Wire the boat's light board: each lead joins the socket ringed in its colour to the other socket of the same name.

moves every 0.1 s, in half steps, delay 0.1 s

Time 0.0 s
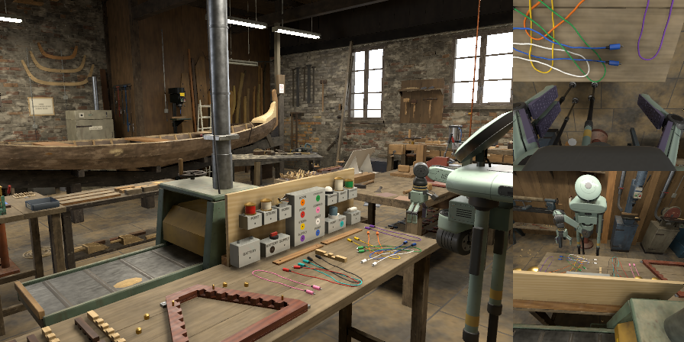C509 R690635702500600500573500568120e769597663

hold
B504503500
B513511501
B525521501
B534529501
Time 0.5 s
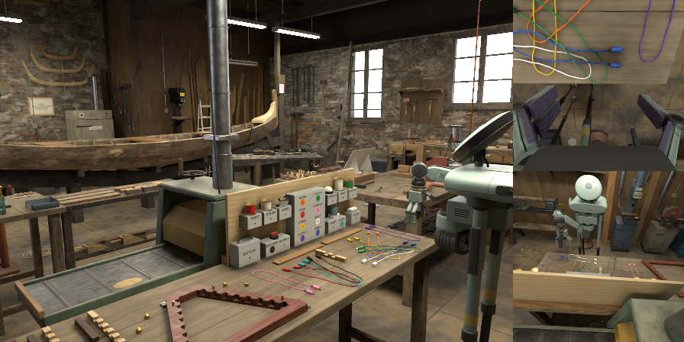C509 R687635702499600500573500569120e766597664

B537532501
B534529502
B527523501
B515512501
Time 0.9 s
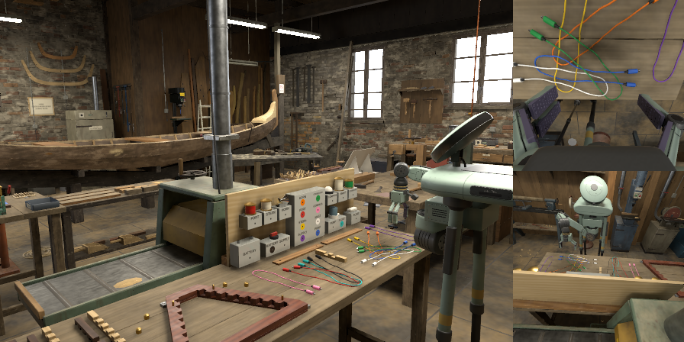C509 R666635704500600500572500569120e747597666

hold
hold
hold
hold
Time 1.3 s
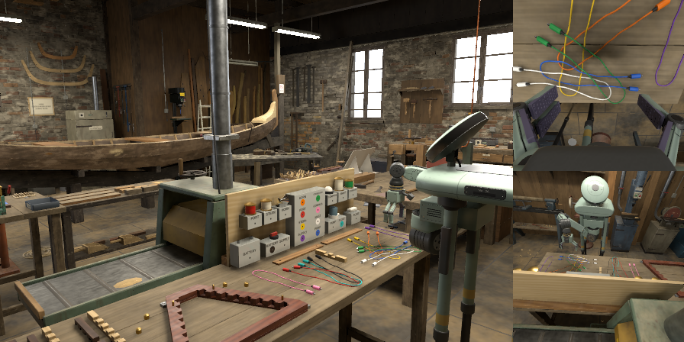C509 R664635705500600500572500569120e742597667

hold
hold
R501502513501500502460
R502504530501500502460
R504508557504502505460
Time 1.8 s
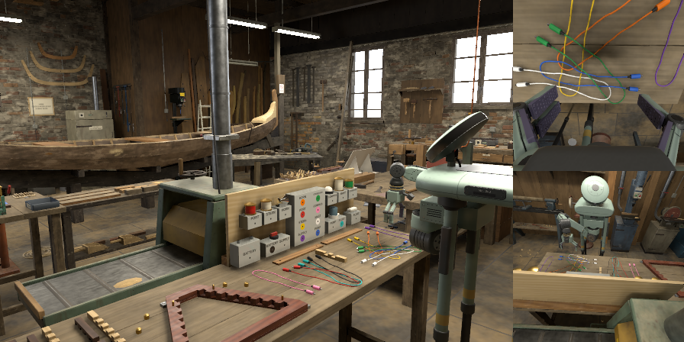C509 R664635705500600500572500569120e742597667

R505512583507504505460
R507516603508502506460e489518530
R509518614509502508460e486518533
R509518617509504508460e485520534
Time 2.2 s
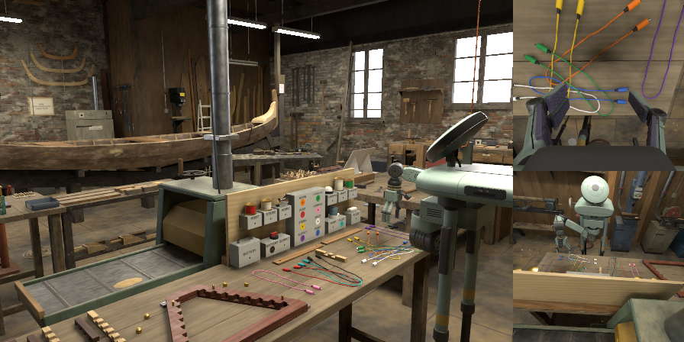C509 R665638721496600504573500568093e740601672

R509516617511504509461e480522538
R508518620512504508500e477524541
R507516618511502506500e473520542
R501516623511502506500
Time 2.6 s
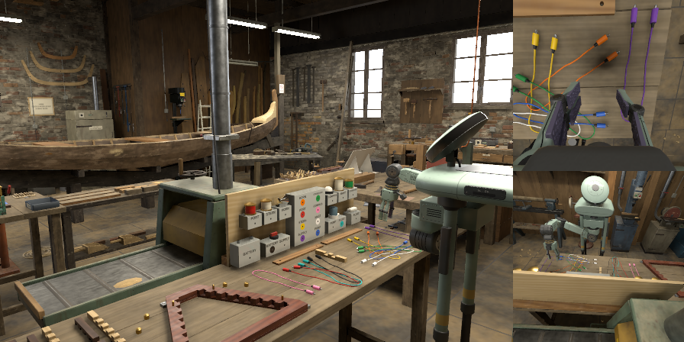C509 R666641745490599510575501566056e736605680

R492516626511504506500
R482514616510504505500
R475510596508502503500e445508550
R476504563e459502533
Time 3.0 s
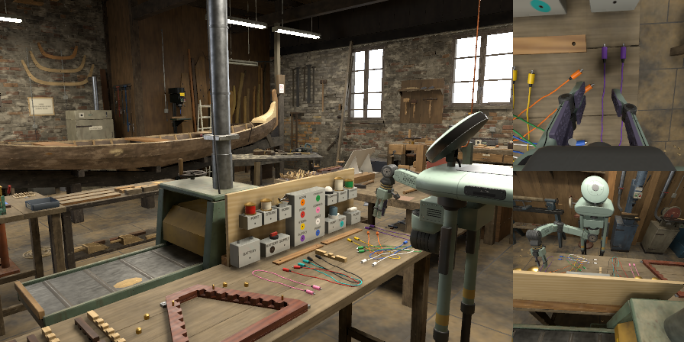C509 R664645773486598515576501565045e724610695

R483500533504500502500e478498517
R492500512
hold
R498500501
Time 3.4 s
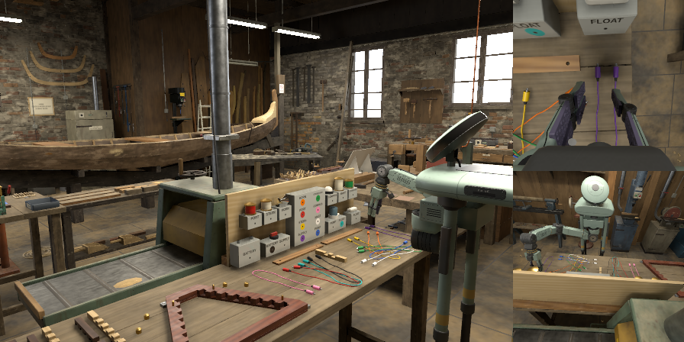C509 R662645779485597517576501565045e720610697

hold
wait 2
R495514504500500500485
R491532508
R485552513
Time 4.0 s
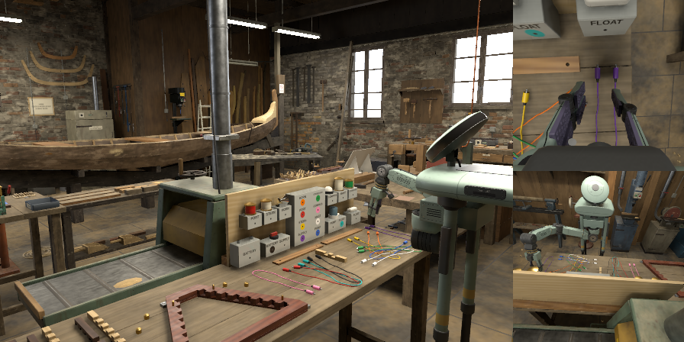C509 R661647780485597517576500565043e720612698

R482564516502498499500e494528511
R483568517e492530512
R488560513e497526505
R492548507
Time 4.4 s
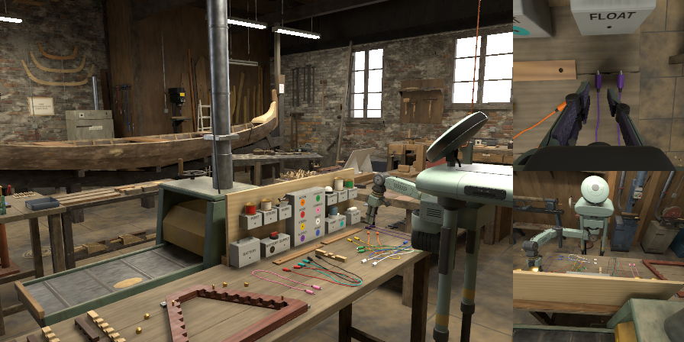C509 R658660783485597518576500565030e718618700

R497538503
R500524500
R500516500
R500508500
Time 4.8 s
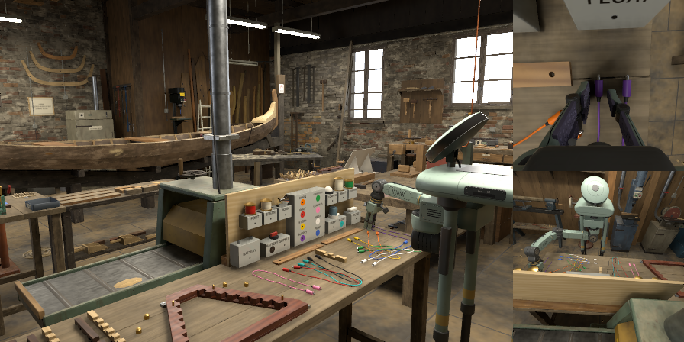C509 R657667784485597518576500565030e719620701

hold
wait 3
R502504499
R505502496
hold
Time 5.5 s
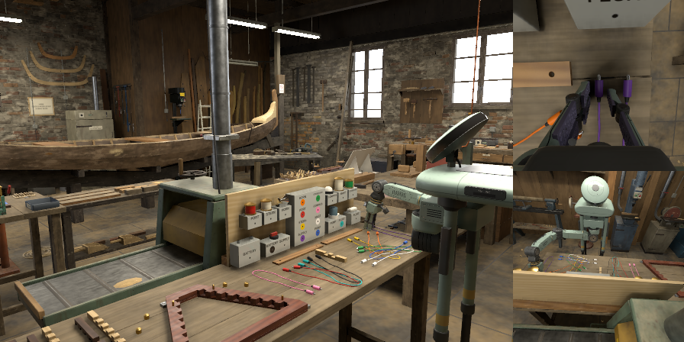C509 R657667784485597518576500565030e719621700

hold
hold
R503502500500500500478
hold
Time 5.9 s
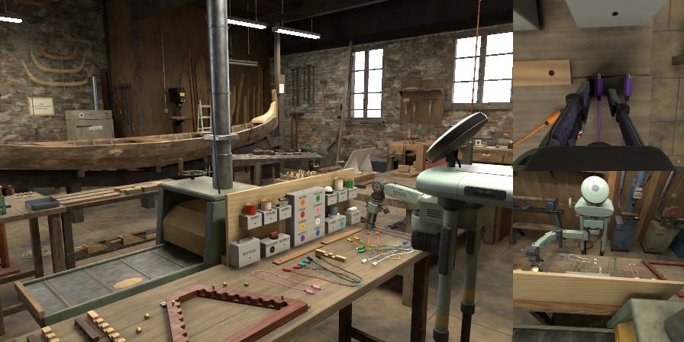C509 R657667783485597518576500565030e719621700

hold
hold
hold
R500500500
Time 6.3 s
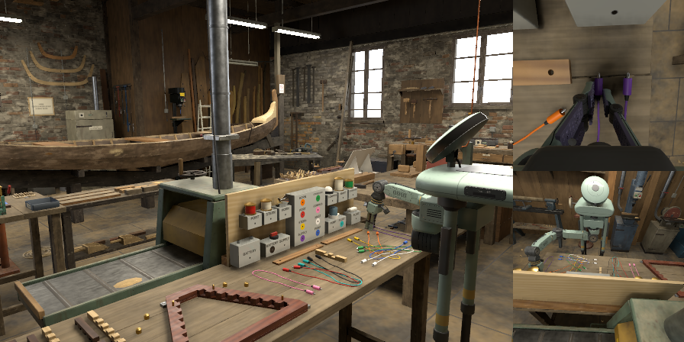C509 R657667783485597518576500565013e720621700

hold
hold
R500480500
R500456500
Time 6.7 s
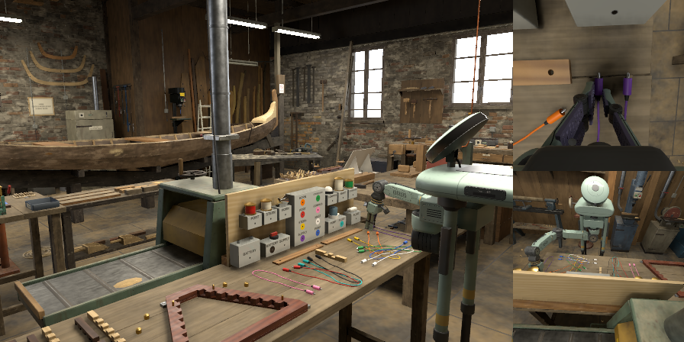C509 R657667783485597518576500565013e720621700

R498420501e487456501
R500394500e480442501
R500380500e474438501
R497382497e472440501
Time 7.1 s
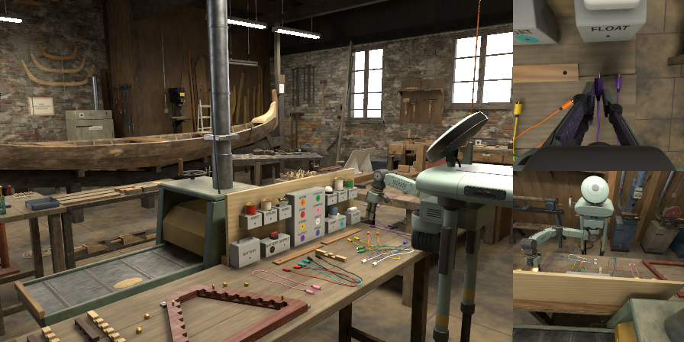C509 R657649783485597518576500565013e717613700

R487386488e472442498
R474402473e478448493
R454434453e489462491
R434464433500498500500e499476490
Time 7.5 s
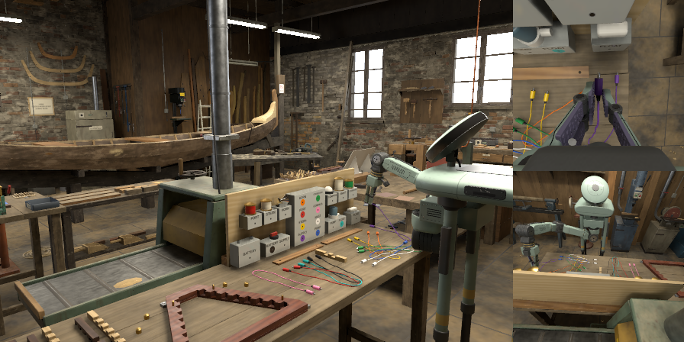C509 R652625778485597518576500565013e711599699

R423488421e505484490
R418494412e502486493
R418496412e495486497
R414496410e487484498
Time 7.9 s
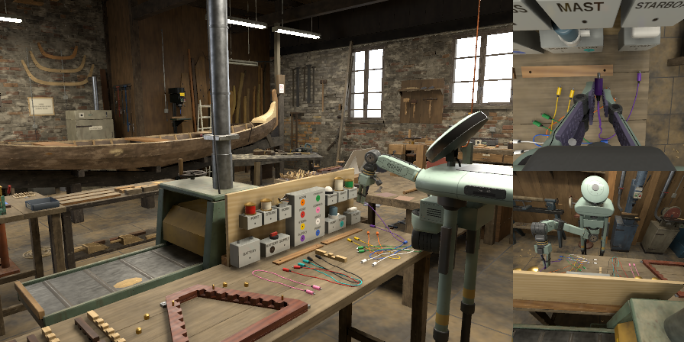C509 R637623762485597519575499566013e712596697

R416496412498498501500e480482501
R414498410e472496514
R416496412e464506523
R416498412e457498521
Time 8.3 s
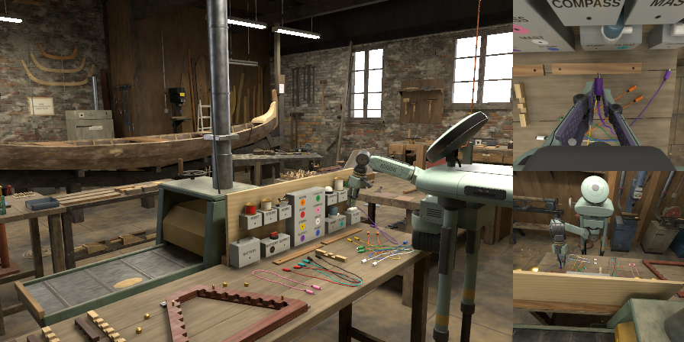C509 R617622741485597518575499566013e706594699

R416496412e451484514
R416496412500498500500e442492519
R416496412e433500524
R416496412
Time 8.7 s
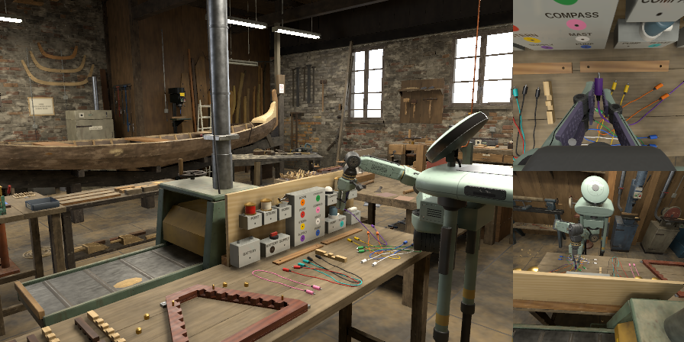C509 R602622724485597519574499567013e698592702

R417496413e425490515
R414496410e412502518
R416496412e410494509
R417496413498498501500e408488501
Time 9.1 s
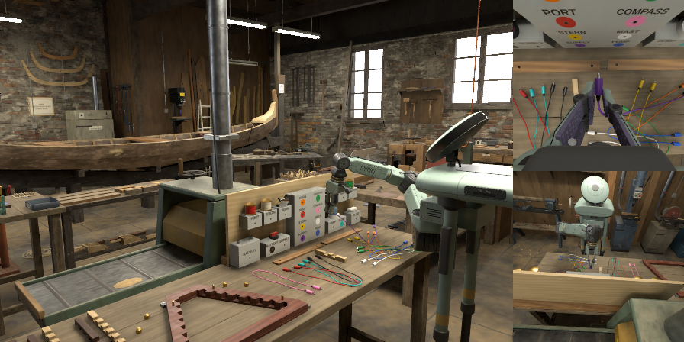C509 R582621703485597518574499567013e675590706

R417494410e399500500
R417498413e397502494
R418498415e402488482
R420496413501498502500e407482472
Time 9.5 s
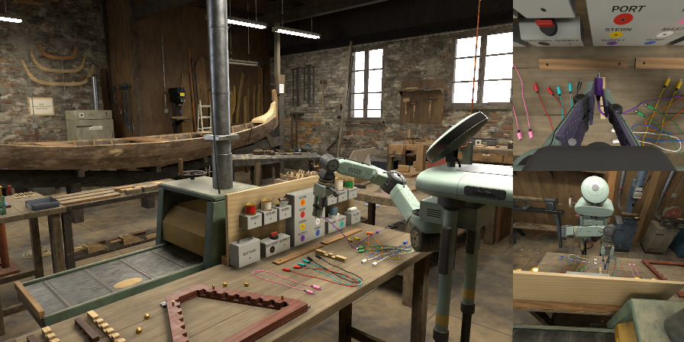C509 R564620685485597518574499567013e654588704

R436496429e414504480
R450498448e430516487
R472500474e462512493
R488498489
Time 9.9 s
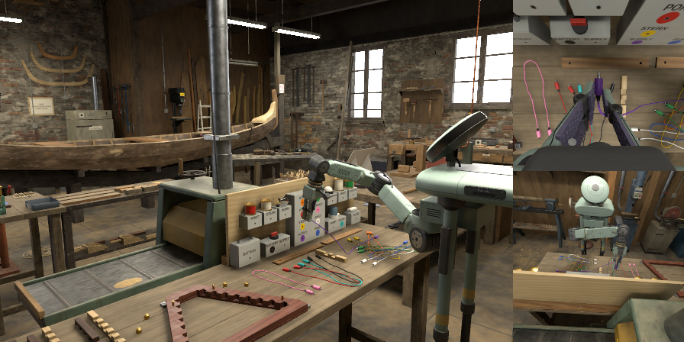C509 R553620673484597518573499568013e639589700

R499498498
hold
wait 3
R497508503
R492520507
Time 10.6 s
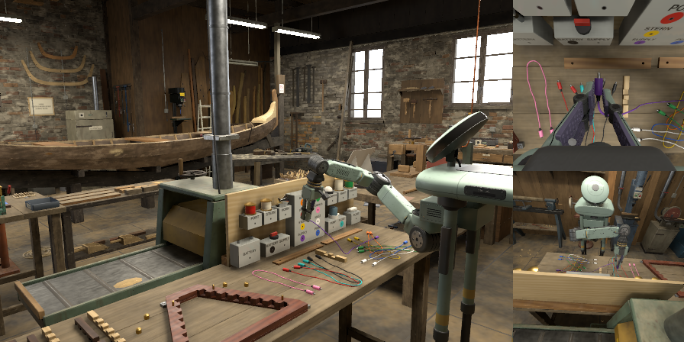C509 R553619673484597518573500568013e639590700

R488538513
R483552520
R478562524
R475570527e495532512
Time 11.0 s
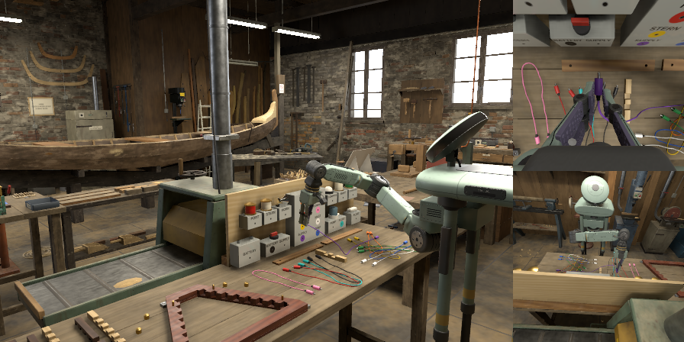C509 R550626676484597518573499568013e638593702

R473572526e495534512
R474570528e495536512
R475572527e495538512
R475572527e492536509
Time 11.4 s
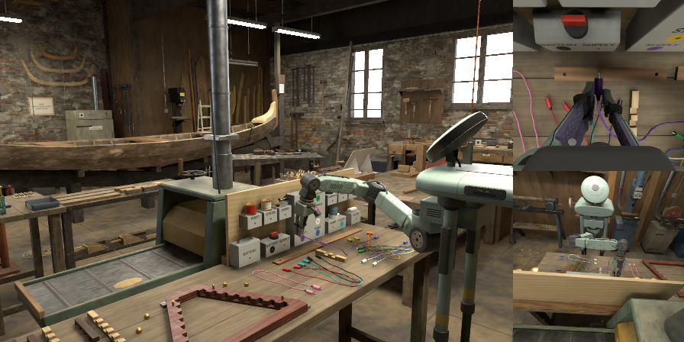C509 R545641681484597518573499568013e636601704

R478564524498500501500e494532508
R481552521
R486536515
R491524508
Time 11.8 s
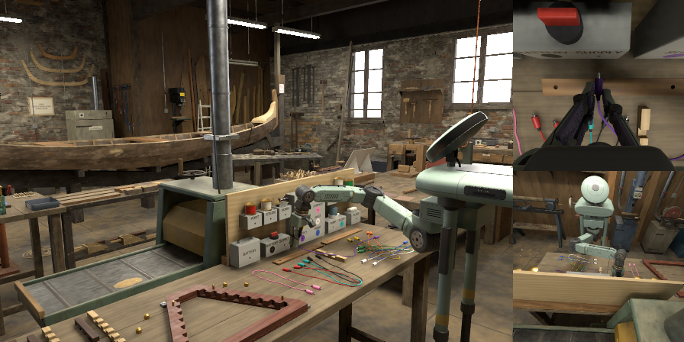C509 R540656687484597517573500568013e634609706

R497510503
hold
hold
hold
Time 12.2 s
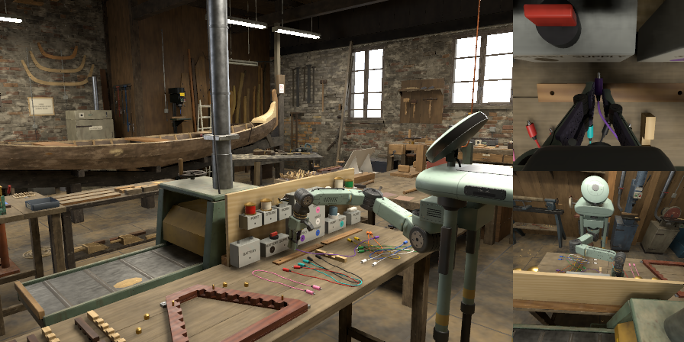C509 R539658687483597517573500568013e634610706

hold
R498500504500498500500
R494500508
R489500515501496502500
R488500516503494500500
R488502516
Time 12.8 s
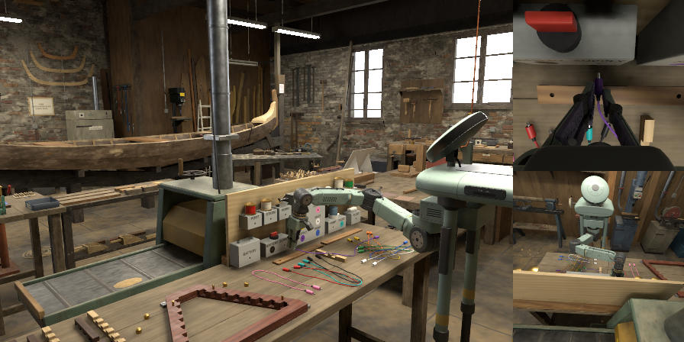C509 R538658690483597518572500570013e634610706

R489502512
R489500512
R489500512501500502500
R488502516504500505500
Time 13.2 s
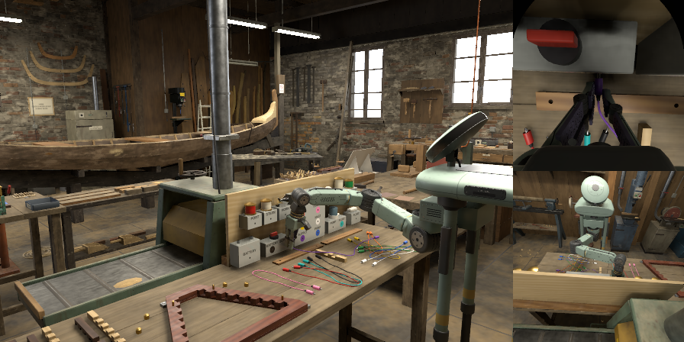C509 R536658692483597518571499571013e632611706

R487502519507500508500
R487502519
R486502520
hold
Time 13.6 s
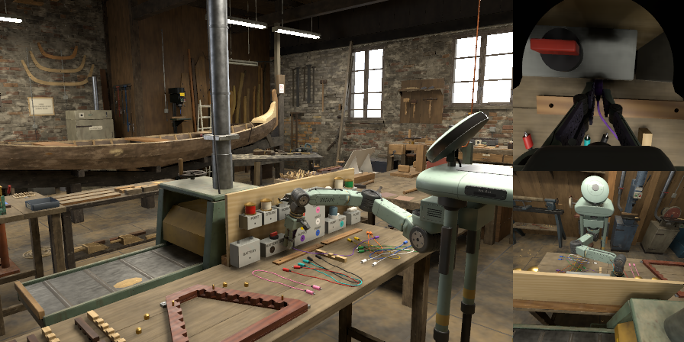C509 R534658693481596519570500571014e632611706

hold
R497502508501502502500e499494498
R501502502499502498500e502492499
R503500500
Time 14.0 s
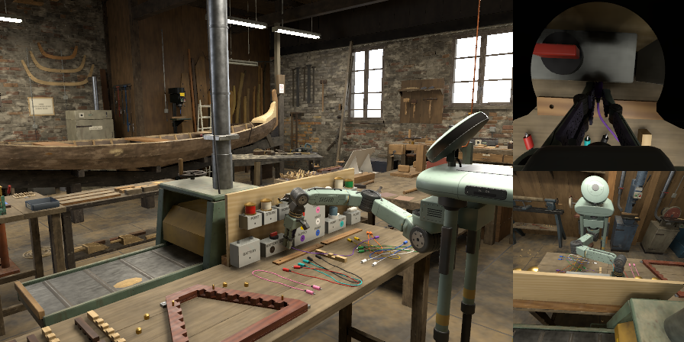C509 R534658694482597518570500571013e632610705

R501500502499500498500
hold
hold
R501500502500502500510
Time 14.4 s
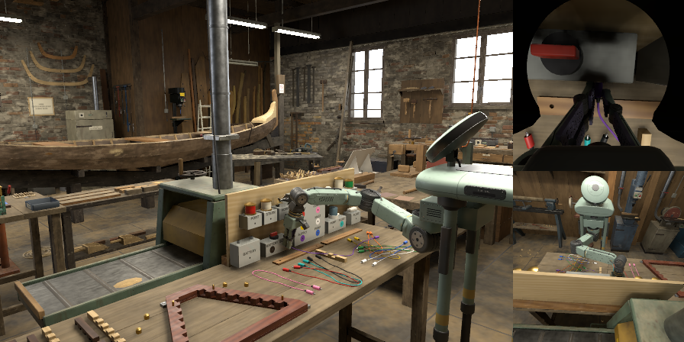C509 R534658694482597518570500571013e632610705

R501500502500502500506
hold
hold
R502498499500500500526
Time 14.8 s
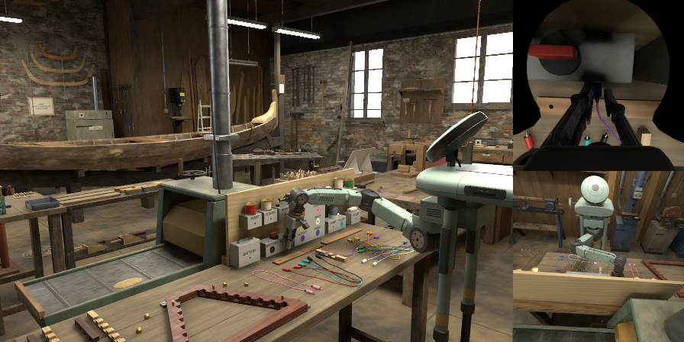C509 R534658694482597518571500571019e632610705

R505482496
R508466491
R526462472
R548472448e528476505
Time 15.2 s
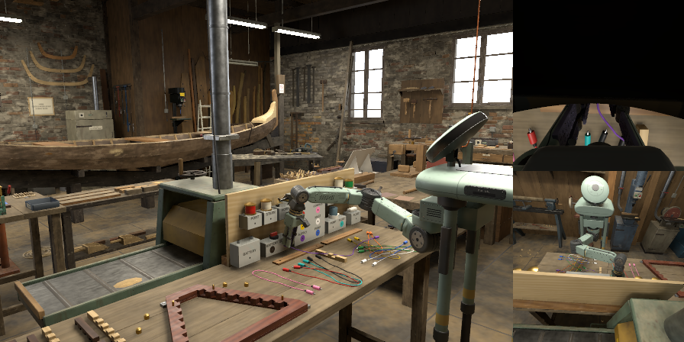C509 R535654692482597518571500571038e633608705

R570484418e535476507
R586492391499502498500e535478507
R593496366496506495500e514478498
R593496348492514491500e492472488
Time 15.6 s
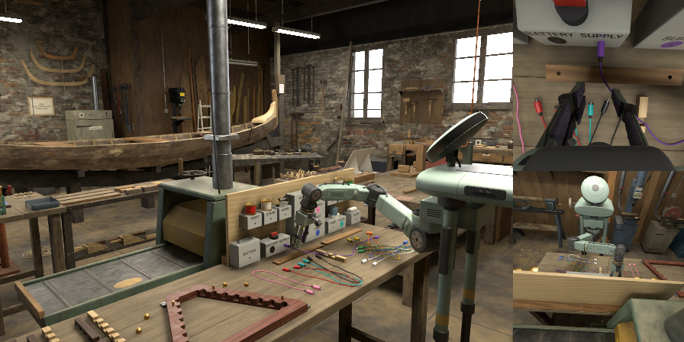C509 R551650674482597518571500570045e640603707

R582494347488526489500e469470477
R567494360483534486500e455474470
R553502369480538486500e450482469
R542514384478538487500e452492472
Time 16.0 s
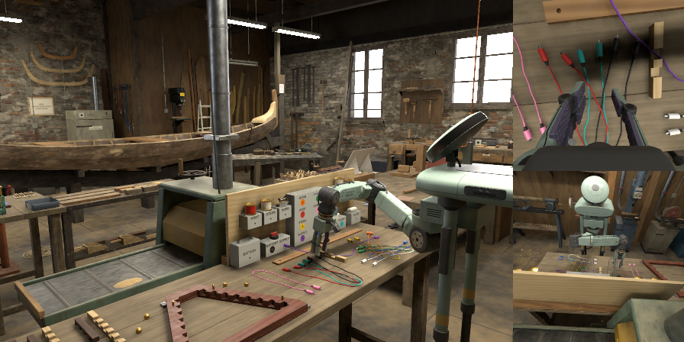C509 R567649643492599512584500555045e632597701

R531530407481532490500
R523540432485524492500
R513538460490516495500
R506526482
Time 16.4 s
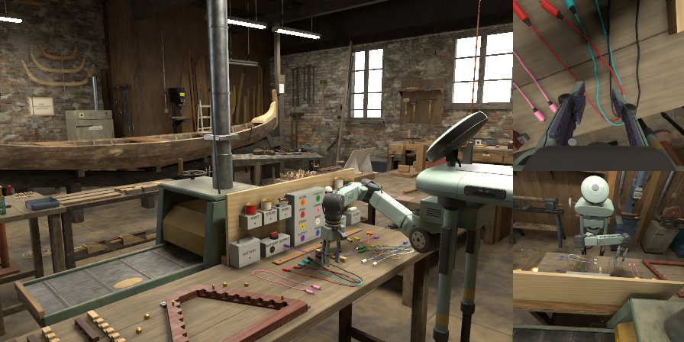C509 R573655627499600502593500538045e627598698

R500512494
hold
hold
hold
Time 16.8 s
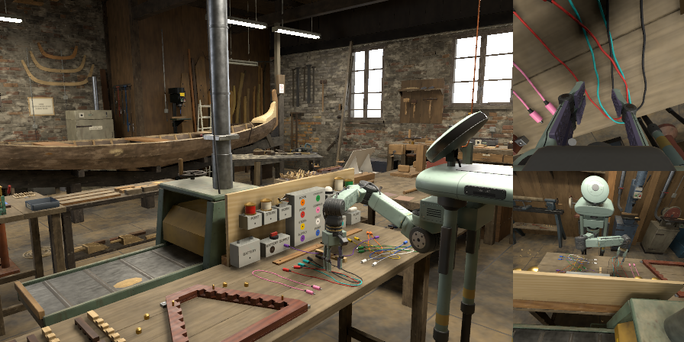C509 R573658625500600501594500535045e625599698

hold
R500508500499500498478
R500516500
R499528498
R499534498
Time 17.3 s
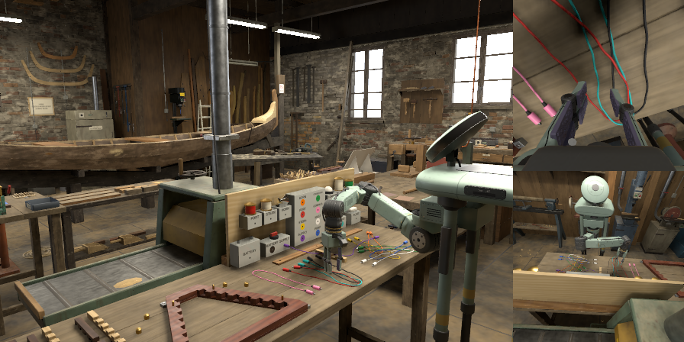C509 R573660625501600500594499535035e625601699

R499534498498500501500
R498530501
R501520502
R500512500
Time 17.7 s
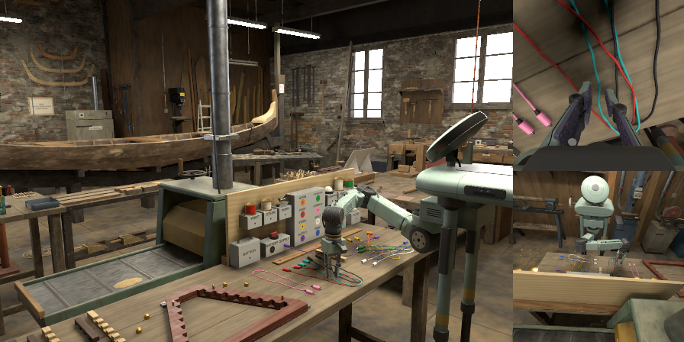C509 R573667625500600499594500535023e624604699

R500506500
Re500494497
hold
hold
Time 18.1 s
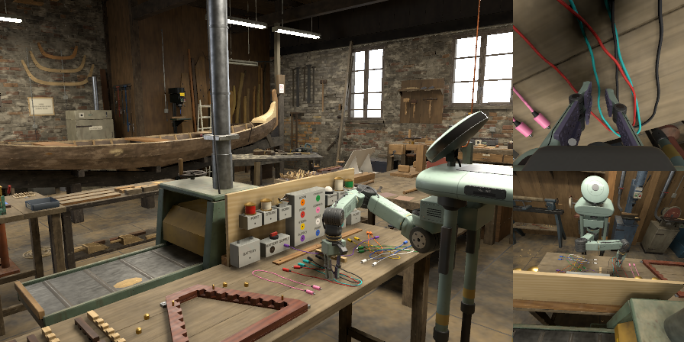C509 R573668625500600499594500535023e624604700

hold
R500502500502500499478
hold
hold
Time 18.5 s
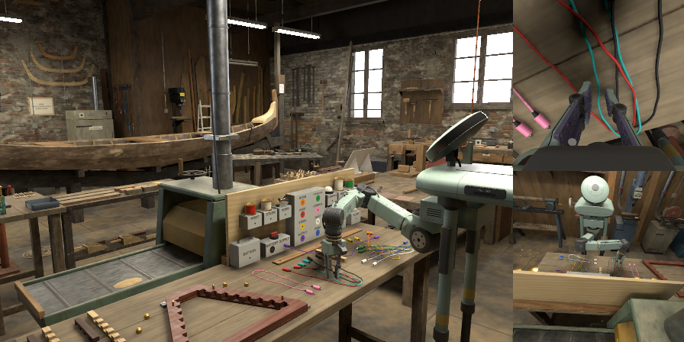C509 R573668624500600499594500535021e624604699

hold
R500500500
hold
hold
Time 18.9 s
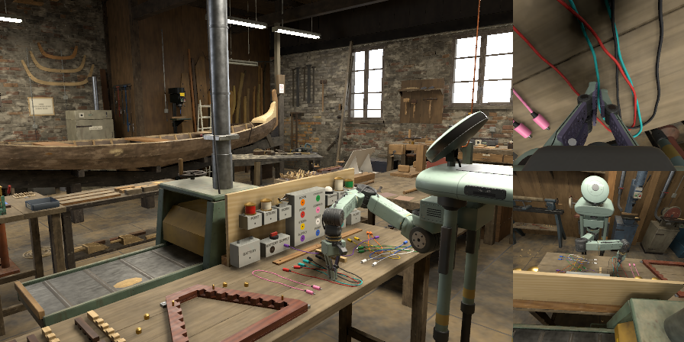C509 R573668624500600500594500535004e624604699

hold
hold
hold
R503472495
R507444486
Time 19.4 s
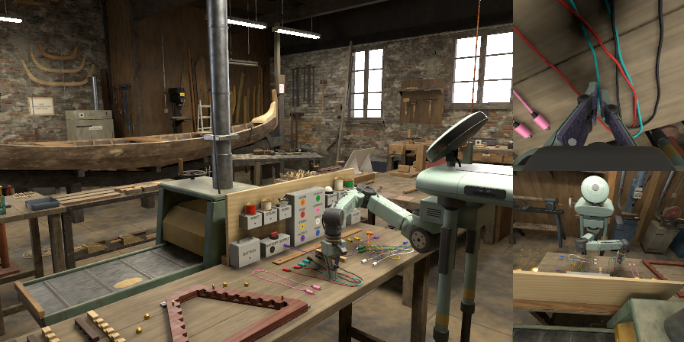C509 R573668624501600500594500535003e624604699

R516428470
R526428454e477488480
R532434443e469490474
R534438436
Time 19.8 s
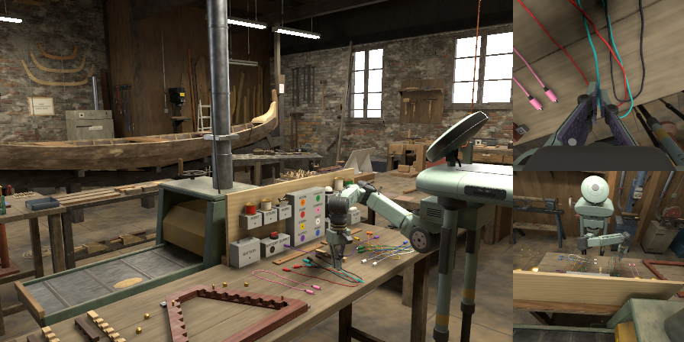C509 R577653617500600500594500535003e622599696

R533432440503496503500
R528424450507490508500
R518412471515480514500e483458459
R508396488521472521500e482464458
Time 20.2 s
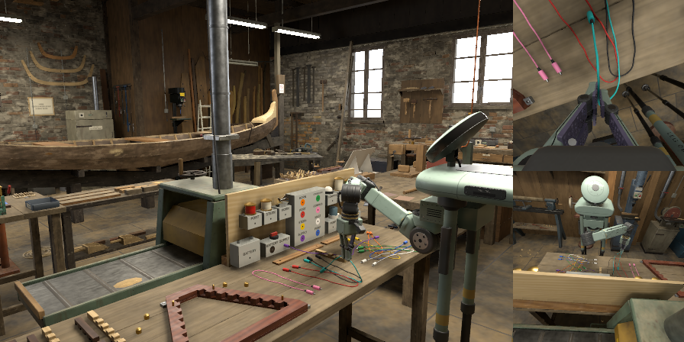C509 R584635605494600505591503542003e617589686

R500384500525466529500e497456463
R495376510527464535500
R493368514527462540500
R491372514524462543500
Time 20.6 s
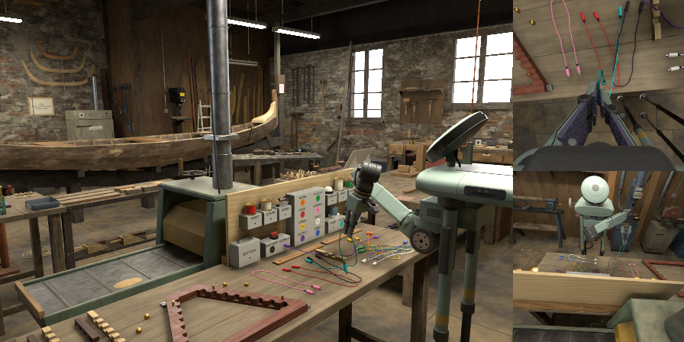C509 R583609606467593518575514565003e619579680

R491368514521462545500
R491372514517466544500
R492370512512468545500
R491368511509468547500
